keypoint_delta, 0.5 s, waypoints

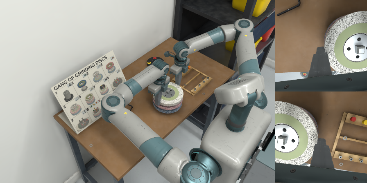R 216 1178 1154, 1 100 2, 64 -2 77, 0. L 90 1179 1007, -2 100 -2, 64 2 77, 0. Base. Camera 1275, -1 73 68, 100 2 0

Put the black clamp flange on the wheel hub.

R512472513494500493500501500 L490472486504499504504500504 B500500500
